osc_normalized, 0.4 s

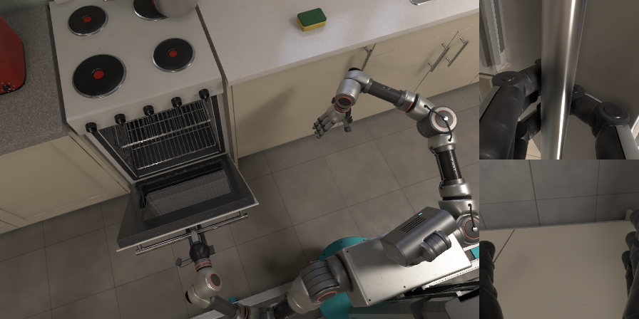R 614 -58 634, 0 0 -100, 0 100 0, 126, tips 0 -75 145, 23 74 147, 0 74 147, -23 74 147. L 411 616 583, 98 0 -20, 20 0 98, 0, tips 0 -1 142, 23 6 141, 0 -11 148, -23 7 140. Base. Camera 50 502 1913, 39 -10 -91, -32 -95 -3

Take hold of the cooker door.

[0.000, 0.000, 0.000, 0.000, 0.000, 0.000, -1.00, 0.000, 0.000, 0.000, 0.000, 0.000, 0.000, 0.000, 0.000, 0.000, 0.000, 0.000, 0.000, -0.372, 0.000, -0.481, -0.001, -0.119, 0.005, 1.00, 0.000, 0.001, 0.006, 0.000, 0.015, -0.013, 0.000, 0.010, -0.004, 0.000, 0.013, -0.004, 0.000, 0.000, 0.000]
